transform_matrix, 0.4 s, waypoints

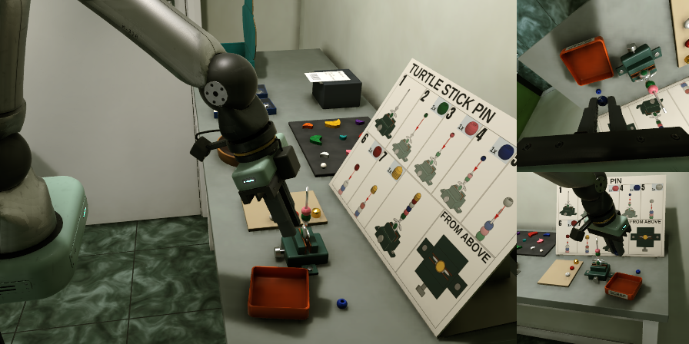R 512 -259 1005, 35 -17 -92, 45 90 0, 15. Camera 375 -838 1436, 14 85 -50, 99 -16 0
matrix: -0.823 0.446 0.352 0.512 0.411 0.895 -0.172 -0.259 -0.392 0.003 -0.920 1.005; gripper: 0.015

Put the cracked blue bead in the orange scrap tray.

matrix: -0.787 0.516 0.337 0.500 0.473 0.856 -0.206 -0.279 -0.395 -0.003 -0.919 0.940; gripper: 0.012
